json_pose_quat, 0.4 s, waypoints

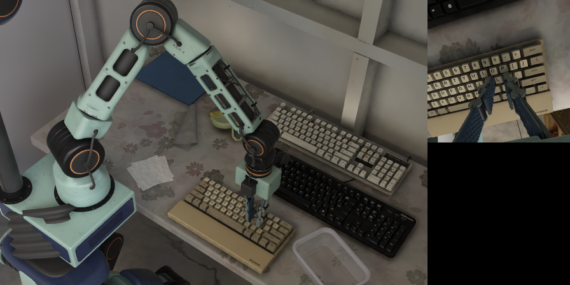R 271 -352 48, 0 0 -100, 0 -100 0, 20. Base. Camera -599 -873 1332, 56 42 -71, 60 -80 0
{"arm": {"position": [0.271, -0.352, 0.048], "rotation": [0.002, -1.000, -0.001, 0.001], "gripper": 0.020}, "base": [0.000, 0.000, 0.000]}

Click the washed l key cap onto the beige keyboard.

{"arm": {"position": [0.272, -0.352, 0.052], "rotation": [0.002, -1.000, -0.003, 0.000], "gripper": 0.000}}
